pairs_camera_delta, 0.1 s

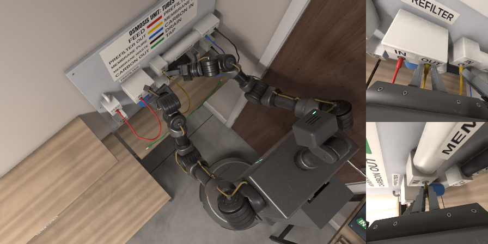R -66 -230 1237, -90 6 42, 41 -13 90, 9. L -138 -142 1204, -40 -34 85, 71 -70 6, 22. Base. Camera 2321, 1 -31 -95

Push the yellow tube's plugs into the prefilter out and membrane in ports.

R: position x=-8 y=-10 z=+6 rotation rx=+0.0 ry=+0.3 rz=+0.9 grip=-9 | L: position x=-1 y=-1 z=+1 rotation rx=-0.1 ry=+0.0 rz=+0.0 | base forward=+0 left=+0 turn_left=+0.0
